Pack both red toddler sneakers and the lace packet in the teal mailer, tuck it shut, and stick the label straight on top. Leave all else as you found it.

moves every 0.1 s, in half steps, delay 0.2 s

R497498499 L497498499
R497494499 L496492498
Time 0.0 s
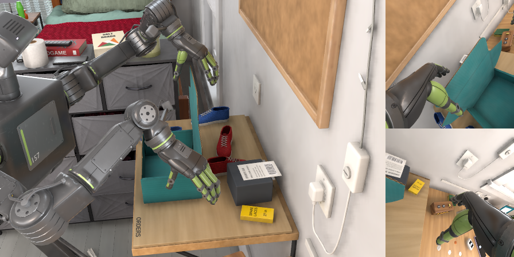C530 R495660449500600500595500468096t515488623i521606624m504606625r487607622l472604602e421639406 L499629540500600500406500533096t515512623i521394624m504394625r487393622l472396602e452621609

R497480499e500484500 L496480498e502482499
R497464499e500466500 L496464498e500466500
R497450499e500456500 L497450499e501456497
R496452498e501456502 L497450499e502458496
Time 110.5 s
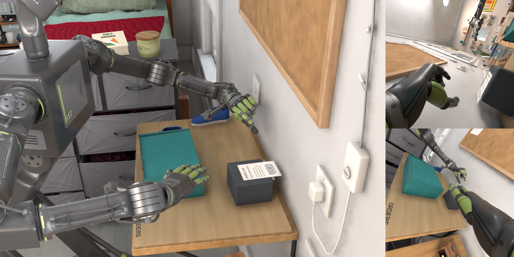C530 R488674452518594531539465585029t556604575i527643597m504653602r483645597l460621588e402630391 L543667528553539425528575559032t515485624i515420625m506456574r490460566l479461560e463656617

L515530489t500498500i500505500m501500500l501500500
L514528492m500500501l501500500
L512526493t500497500m500500501
L509522492t500493499i500507499m500500499l500500499
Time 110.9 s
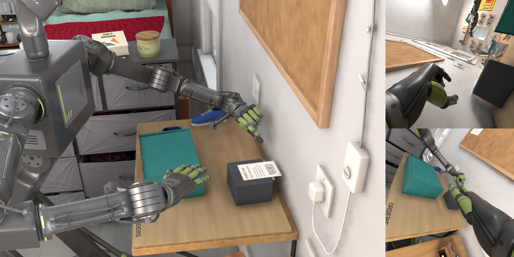C530 R488674452518594531539465585029t556604575i527643597m504653602r483645597l460621588e402630391 L546675525553539425528575559023t515480624i516427625m506456574r490460566l479461559e465659610

L508522493t500498500i500501500m500500499l499500500
L507520496t500495499i500506499
L507518496t499502500i499497500m500500501r500500501l500500501
L507516496
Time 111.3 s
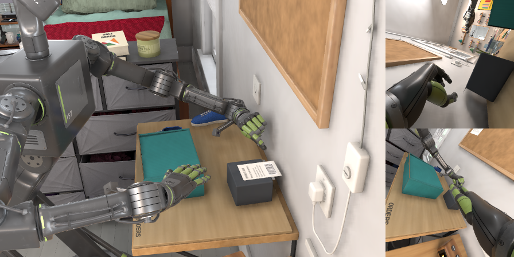C530 R488674452518594531539465585029t556604575i527643597m504653602r483645597l460621588e402630391 L549680524553539425528575559016t515475624i516432625m506456574r490460566l479461559e467661605

L504514495
L502512496
L502510496
hold
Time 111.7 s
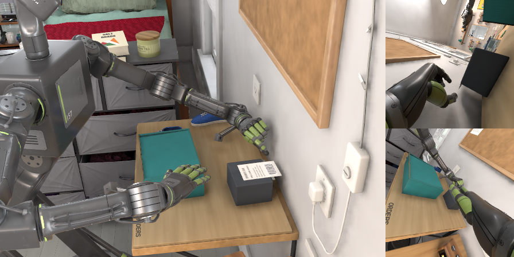C530 R487674452518594531539465585029t556604575i527643597m504653602r483645597l460621588e402630391 L551685522553539425528575559019t515477624i515430625m506456575r490460566l479461560e469662600

hold
hold
hold
hold
L499498503
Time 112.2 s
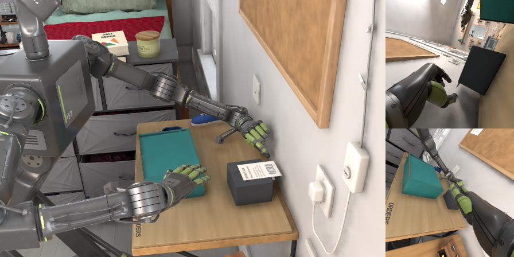C530 R487674452518594531539465585029t556604575i527643597m504653602r483645597l460621588e402630391 L551687522553539425528575559019t515477624i515429625m506456575r490460566l479461560e469662598

hold
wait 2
L500500491
L503502480
L505502472
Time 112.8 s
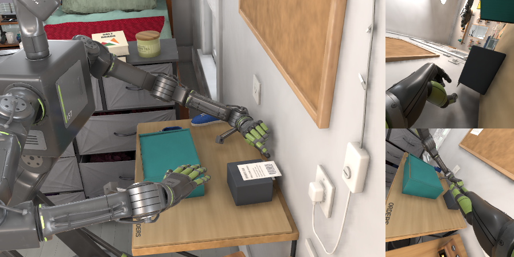C530 R487674452518594531539465585029t556604575i527643597m504653602r483645597l460621588e402630391 L551687522553539425528575559019t515477624i515429625m506456575r490460566l479461560e469662598

L507502471
L507502471
L504500475
L503498480
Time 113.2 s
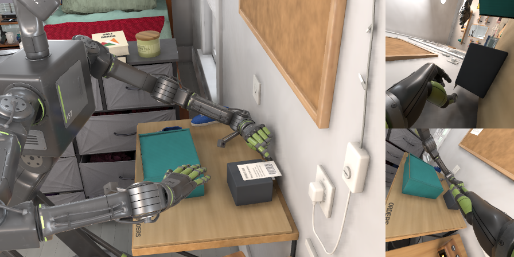C530 R488674452518594531539465585029t556604575i527643597m504653602r483645597l460621588e402630391 L553688516553539425528575559019t515477624i515429625m506456575r490460566l479461560e471662593

L500498484
L500498491
hold
hold
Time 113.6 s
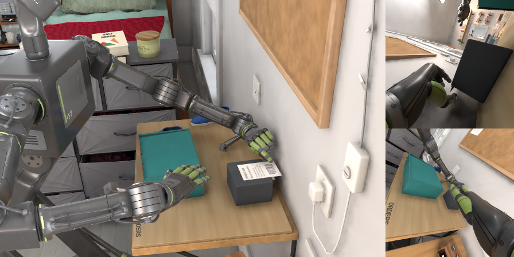C530 R487674452518594531539465585029t556604575i527643597m504653602r483645597l460621588e402630391 L554688511553539425529575559019t515477624i515429625m506456575r490460566l479461560e472662588

hold
Lt500496500i500504500
hold
Li500504500
Lt500497500i500504500
Li500504500
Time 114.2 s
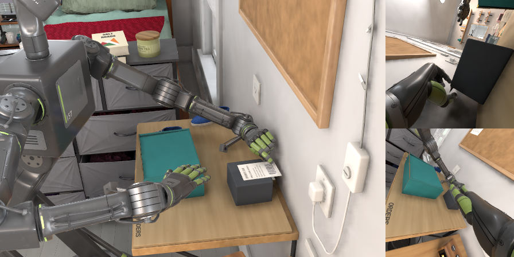C530 R487674452518594531539465585029t556604575i527643597m504653602r483645597l460621588e402630391 L554688511553539425529575559016t515475624i515431625m506456575r490460566l479461560e473662587

Lt500497500i500505500
Li500505500
Lt500497500i500505500
Li501505500
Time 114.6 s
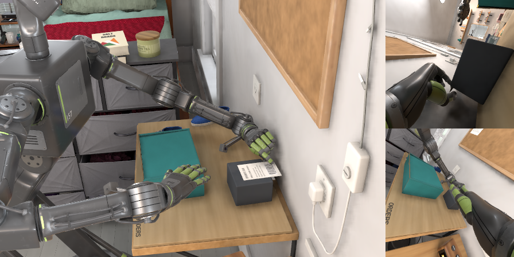C530 R487674452518594531539465585029t556604575i527643597m504653602r483645597l460621588e402630391 L554688511553539425529575559010t515472624i515436625m506456575r490460566l479461560e473662587

Lt500497500i501505500
Lt500497500i501505500
Lt500502500i500505500
Li500505500
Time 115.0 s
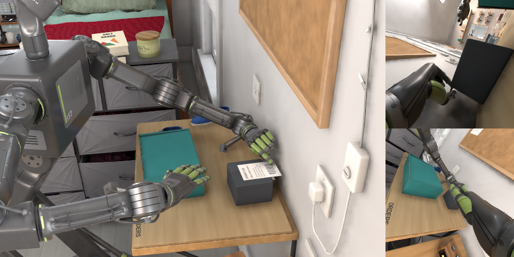C530 R487674452518594531539465585029t556604575i527643597m504653602r483645597l460621588e402630391 L554688511553539425529575559004t515468624i516443626m506456575r490460566l479461560e473662587

Lt500497499i500504498m500500499r500500499l500500499
Lt501491498i502507496m500500497r500500497l500500497
L499498503t501488497i502510495l501500497
Lt501493498i502508497m500500497r500500497
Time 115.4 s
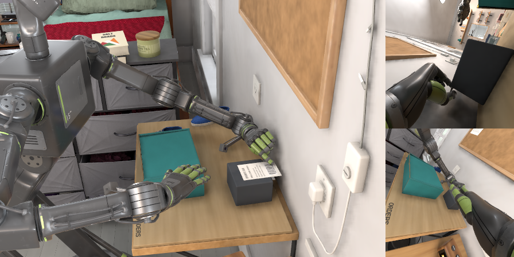C530 R487673452518594531539465585029t556604575i527643597m504653602r483645597l460621588e402630391 L554688511553539425529575559002t515469624i516447626m506456574r490460566l479461560e473662587

Lt501494499i501509497m500500497r500500497l501499498
Li501510496m500500497r500500497l501500498
L497498502t501494498m500500497r500500497l500500498
Lt501493498i502510496m500500497r500500497l500500498
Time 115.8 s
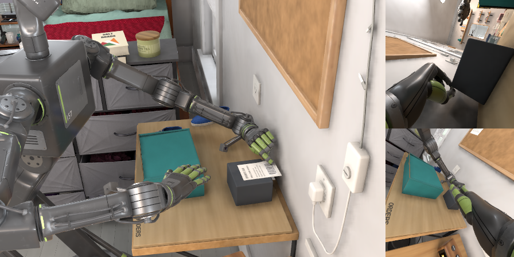C530 R487674452518594531539465585029t556604575i527643597m504653602r483645597l460621588e402630391 L554688511553539425528575559000t515464623i517447625m506456570r490460562l479460556e473662587

Lm500500497l500500498
Lm500500497r500499497l500499498
L497498502m500500497l500499498
L497496502
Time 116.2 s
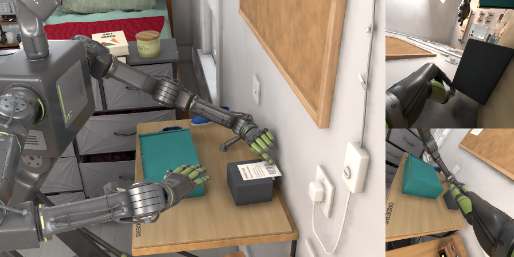C530 R487674452518594531539465585029t556604575i527643597m504653602r483645597l460621588e402630391 L554687511553539425528575559000t515463623i517448625m507456566r491460559l479460554e473662587

Lm500499498r499499499l500499499
hold
Lr499499499l500499499
Li501509497r500498499
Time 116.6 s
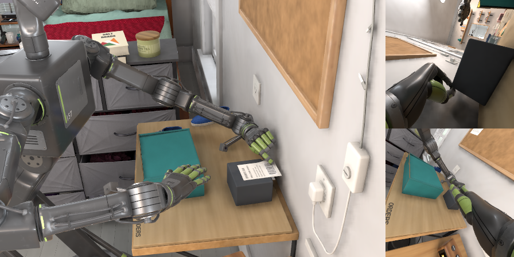C530 R488674452518594531539465585029t556604575i527643597m504653602r483645597l460621588e402630391 L554687511553539425528575559000t515463623i517448624m507456563r490459557l479459552e473662588

hold
Lt501493498
Li502510497
Lt501492498
L498492504i502510496
L495486503
L492476502
